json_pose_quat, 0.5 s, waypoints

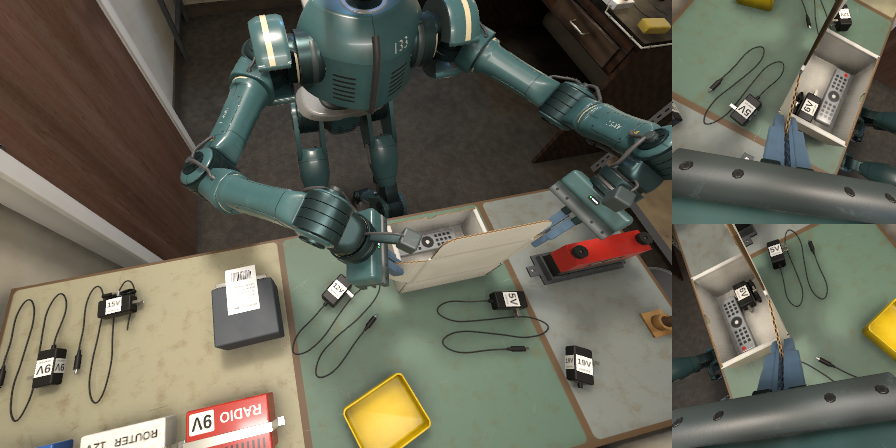R 567 -84 165, 18 56 -81, 96 -28 2, 3. L 574 187 164, 16 -56 -81, -97 -25 -2, 3. Base. Camera 706 -229 679, -43 11 -90, 24 97 1
{"right": {"position": [0.567, -0.084, 0.165], "rotation": [0.179, -0.760, -0.573, -0.251], "gripper": 0.003}, "left": {"position": [0.574, 0.187, 0.164], "rotation": [0.182, 0.751, -0.584, 0.248], "gripper": 0.003}, "base": [0.000, 0.000, 0.000]}

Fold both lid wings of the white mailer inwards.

{"right": {"position": [0.552, -0.076, 0.164], "rotation": [0.129, -0.849, -0.429, -0.280]}, "left": {"position": [0.558, 0.180, 0.163], "rotation": [0.133, 0.839, -0.449, 0.277]}}
